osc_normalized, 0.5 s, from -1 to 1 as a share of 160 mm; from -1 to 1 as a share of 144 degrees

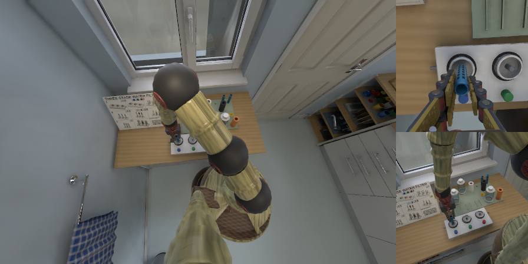R 309 423 136, 0 0 -100, 28 -96 0, 20. Camera 31 210 1062, 35 7 -93, 20 -98 0

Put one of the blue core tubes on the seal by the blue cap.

[0.000, 0.000, 0.000, -0.001, 0.001, 0.000, 0.45]
